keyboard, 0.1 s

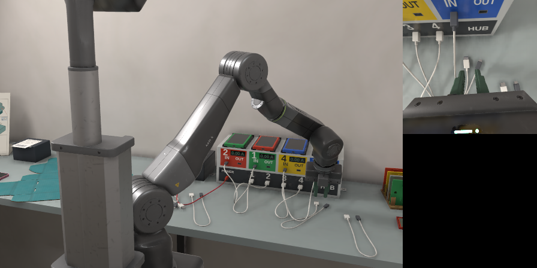R 407 582 1365, 10 91 41, 97 0 -24, 21. Base. Camera 641, 0 27 96, 100 -1 0

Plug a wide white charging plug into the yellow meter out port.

> f1
